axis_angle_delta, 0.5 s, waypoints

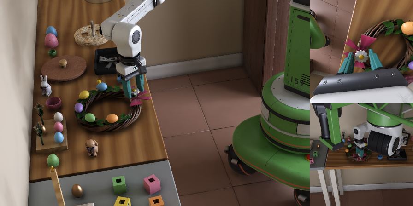R 777 -219 76, 0 0 -100, 99 -10 0, 45. Base. Camera 1746 916 1117, -55 -59 -60, -69 72 -7

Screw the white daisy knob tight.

position: 0.0 0.0 0.0; rotation: 0.00 0.00 1.00 31.6; gripper: 3.1
base: 0.0 0.0 0.0
